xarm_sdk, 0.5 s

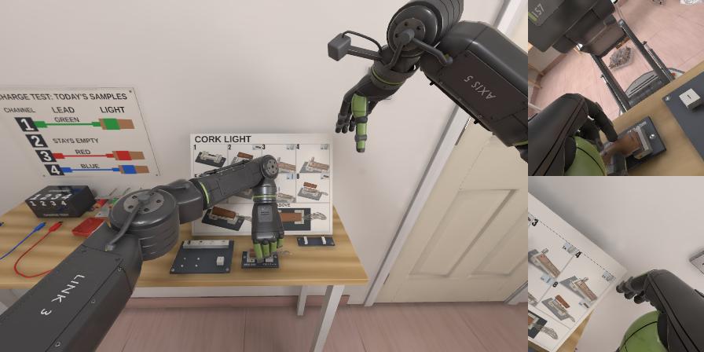R 549 -204 1109, 0 0 -100, 100 0 0, 96, tips 15 -12 123, 21 106 124, 4 106 125, -13 107 122, -28 104 102. L 466 -1 821, -5 -1 -100, 100 4 -5, 6, tips 17 -32 107, 18 -60 108, 7 -44 69, -10 -41 61, -22 -40 55. Base. Camera 112 -3 1272, 86 -2 -52, -2 -100 0
right.set_servo_cartesian([549.5, -204.4, 1108.9, -179.8, -0.1, 90.0])
right.set_gripper_position(850)
right.move_thumb(15.0, -12.0, 123.1)
right.move_index(21.1, 105.6, 124.2)
right.move_middle(4.0, 106.3, 125.3)
right.move_ring(-12.5, 106.7, 121.6)
right.move_little(-28.1, 104.4, 102.2)
left.set_servo_cartesian([466.0, -1.1, 820.5, -176.9, 0.5, 92.2])
left.set_gripper_position(49)
left.move_thumb(17.1, -31.7, 106.6)
left.move_index(18.4, -60.4, 107.7)
left.move_middle(6.6, -43.9, 68.6)
left.move_ring(-10.3, -41.4, 61.0)
left.move_little(-21.7, -40.0, 55.0)
base.move(0.0, 0.0, 0.0)

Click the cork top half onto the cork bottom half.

right.set_servo_cartesian([549.3, -204.4, 1108.9, -179.8, 0.0, 90.0])
right.move_thumb(14.9, -12.0, 123.1)
left.set_servo_cartesian([464.5, -0.8, 807.8, -176.8, 0.4, 92.2])
left.set_gripper_position(0)
left.move_thumb(18.1, -41.6, 101.6)
left.move_index(20.1, -48.4, 101.6)
left.move_middle(6.6, -44.0, 63.7)
left.move_ring(-10.2, -42.6, 56.3)
left.move_little(-21.4, -41.7, 51.5)
base.move(0.0, -0.1, 0.0)
